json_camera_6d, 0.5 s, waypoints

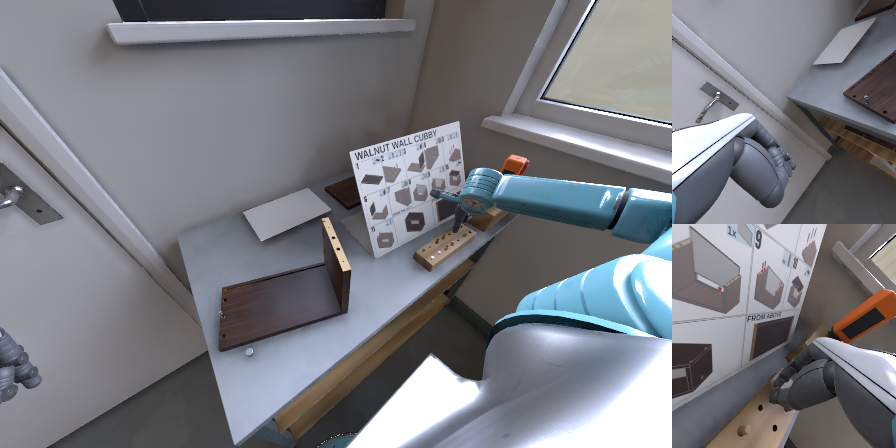R 364 8 673, 0 73 68, 66 -51 55, 0, tips 14 36 126, 19 55 125, 6 44 66. L -408 208 296, 0 73 68, 38 63 -68, 0, tips 21 -44 80, 18 -46 124, 6 -43 74. Base. Head -37 43. Camera 1293, 0 -73 -68
{"right": {"position": [0.364, 0.008, 0.673], "rotation": [-0.754, -0.450, 0.479, 0.657, -0.514, 0.552], "gripper": 0.000, "thumb": [0.014, 0.036, 0.126], "index": [0.019, 0.055, 0.125], "middle": [0.006, 0.044, 0.066]}, "left": {"position": [-0.408, 0.208, 0.296], "rotation": [0.926, -0.258, 0.276, 0.378, 0.633, -0.676], "gripper": 0.000, "thumb": [0.021, -0.044, 0.080], "index": [0.018, -0.046, 0.124], "middle": [0.006, -0.043, 0.074]}, "base": [0.000, 0.000, 0.000], "head": [-0.650, 0.753]}

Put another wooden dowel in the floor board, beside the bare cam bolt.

{"right": {"position": [0.364, -0.008, 0.658], "rotation": [-0.754, -0.450, 0.479, 0.657, -0.514, 0.552], "gripper": 0.000, "thumb": [0.015, 0.040, 0.124], "index": [0.019, 0.051, 0.124], "middle": [0.006, 0.044, 0.066]}, "left": {"position": [-0.408, 0.208, 0.296], "rotation": [0.926, -0.258, 0.276, 0.378, 0.633, -0.676], "gripper": 0.000, "thumb": [0.022, -0.044, 0.081], "index": [0.017, -0.048, 0.125], "middle": [0.006, -0.043, 0.075]}, "base": [0.000, 0.000, 0.000], "head": [-0.650, 0.753]}
